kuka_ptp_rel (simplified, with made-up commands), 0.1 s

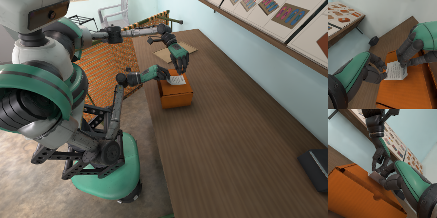R joints 28 9 -62 116 -60 -74 60, 502 49 911, 79 -8 -60, 61 3 79, 0, tips 15 46 123, 21 55 125, 7 54 125, -10 43 56, -22 42 51. L joints 75 44 -59 91 100 -56 -35, 578 65 924, 9 -27 -96, -33 90 -28, 6, tips 15 -36 124, 24 -57 125, 6 -57 125, -10 -40 66, -21 -39 60. Torso joints 194. Base. Camera 354 -552 1369, 13 65 -75, 97 -25 -4

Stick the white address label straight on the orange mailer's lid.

L: PTP_REL {A1 -0.44, A2 -0.57, A3 -0.43, A4 0.01, A5 -0.75, A6 0.76, A7 0.30}
L: GRIP(5.7)
